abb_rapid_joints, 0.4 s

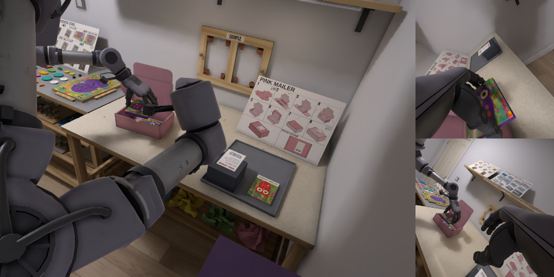R joints -29 56 126 -74 35 113, 312 -173 370, 23 45 -86, 41 76 50, 47, tips 15 15 124, 23 77 125, 5 78 125, -11 40 66, -27 38 59. L joints -21 30 109 -130 52 131, 339 230 162, 11 7 -99, -68 73 -2, 96, tips 15 9 124, 26 -103 125, 5 -102 126, -16 -102 122, -38 -94 107. Torso joints 727. Base. Camera 34 -664 676, 50 66 -56, 84 -53 12
T_ROB_R: MoveAbsJ [-29.4,56.1,126.1,-74.4,35.5,112.8], vmax, fine, tool0;
T_ROB_R: g_MoveTo 47.1;
T_ROB_R: Set_thumb [14.8,15.5,124.4];
T_ROB_R: Set_index [23.2,77.4,125.3];
T_ROB_R: Set_middle [5.0,77.8,125.0];
T_ROB_R: Set_ring [-11.3,40.3,65.6];
T_ROB_R: Set_little [-27.1,37.6,59.2];
T_ROB_L: MoveAbsJ [-21.2,30.4,109.1,-129.7,52.0,131.4], vmax, fine, tool0;
T_ROB_L: g_MoveTo 96.0;
T_ROB_L: Set_thumb [15.1,9.1,123.9];
T_ROB_L: Set_index [25.7,-103.4,125.1];
T_ROB_L: Set_middle [5.0,-101.8,125.6];
T_ROB_L: Set_ring [-15.8,-102.4,121.8];
T_ROB_L: Set_little [-38.0,-94.2,107.0];
Set_torso [726.8];
Set_base [0.0,0.0,0.0];

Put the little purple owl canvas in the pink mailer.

T_ROB_R: Set_thumb [14.9,15.5,124.4];
T_ROB_R: Set_index [22.9,76.8,125.6];
T_ROB_R: Set_middle [5.0,77.0,125.1];
T_ROB_R: Set_ring [-11.5,40.2,65.1];
T_ROB_R: Set_little [-27.3,37.6,59.3];
T_ROB_L: MoveAbsJ [-20.5,32.9,106.7,-126.3,50.6,129.9], vmax, fine, tool0;
T_ROB_L: g_MoveTo 82.1;
T_ROB_L: Set_thumb [17.0,-30.9,125.9];
T_ROB_L: Set_index [25.7,-81.4,129.1];
T_ROB_L: Set_middle [5.0,-86.9,125.5];
T_ROB_L: Set_ring [-16.8,-95.4,123.5];
T_ROB_L: Set_little [-37.8,-94.2,107.1];
